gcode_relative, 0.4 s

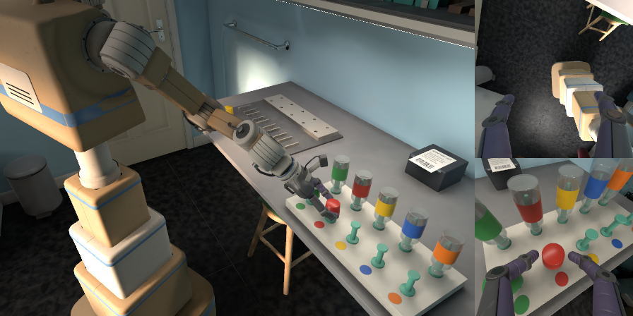R 232 -697 78, 41 -58 -71, -82 -57 0, 47, tips 0 -33 146, 0 31 147. L 272 214 200, 0 0 -100, 0 -100 0, 126, tips 0 75 146, 0 -74 147. Base. Camera -397 -902 671, 64 51 -57, 60 -80 -4

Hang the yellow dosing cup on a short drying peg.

T1 G91 G1 X-5.1 Y9.0 Z11.3 A0.0 B0.0 C0.0 S47.1
T2 G91 G1 X0.1 Y-0.3 Z0.0
